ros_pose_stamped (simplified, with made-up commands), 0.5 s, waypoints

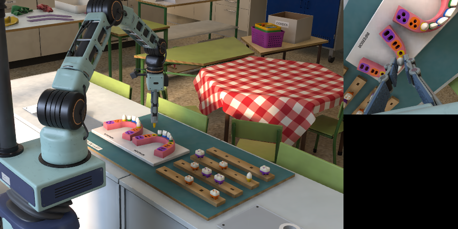R 567 230 132, 0 0 -100, 58 81 -1, 16. Base. Camera -650 -1184 882, 63 68 -37, 74 -67 2
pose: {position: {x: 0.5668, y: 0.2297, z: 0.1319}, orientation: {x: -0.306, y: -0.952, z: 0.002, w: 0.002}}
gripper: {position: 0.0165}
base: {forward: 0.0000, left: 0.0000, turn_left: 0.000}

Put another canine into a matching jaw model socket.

pose: {position: {x: 0.5665, y: 0.2288, z: 0.1042}, orientation: {x: -0.306, y: -0.952, z: 0.001, w: -0.002}}
gripper: {position: 0.0106}
